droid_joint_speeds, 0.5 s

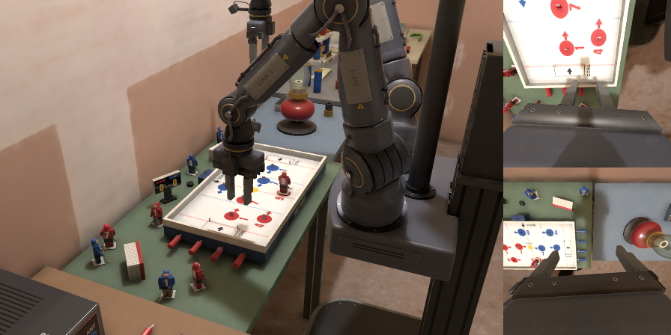R joints -7 24 -6 72 -18 85 0, 509 -271 324, 0 0 -100, 7 -100 0, 110. L joints -38 18 -47 124 -9 42 -98, 353 246 145, 0 -1 -100, -99 14 0, 34. Torso joints 487. Base. Camera -46 1136 746, 34 -81 -47, -92 -38 0

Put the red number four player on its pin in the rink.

[0.00, 0.00, 0.00, 0.00, 0.00, 0.00, 0.00, 0.00, 0.63, 0.26, -0.25, -0.39, 0.54, 0.01, 0.58, 0.69, -0.001, 0.000, 0.000, 0.000]
